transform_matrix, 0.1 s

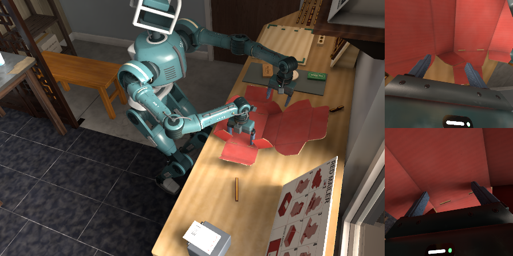R 525 -93 15, 0 0 -100, 100 1 0, 103. L 611 109 130, -13 0 -99, -99 0 13, 82. Base. Camera 955 -978 1145, -43 53 -73, 83 54 -10
right matrix: -0.007 1.000 0.001 0.525 1.000 0.007 -0.001 -0.093 -0.001 0.001 -1.000 0.015; gripper: 0.103
left matrix: -0.003 -0.992 -0.126 0.611 -1.000 0.002 0.001 0.109 -0.001 0.126 -0.992 0.130; gripper: 0.082
base: 0.000 0.000 0.000

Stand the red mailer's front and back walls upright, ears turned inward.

right matrix: 0.001 1.000 0.017 0.523 1.000 -0.001 0.007 -0.092 0.007 0.017 -1.000 0.023; gripper: 0.063
left matrix: -0.002 -0.992 -0.127 0.612 -1.000 0.002 0.001 0.109 -0.001 0.127 -0.992 0.129
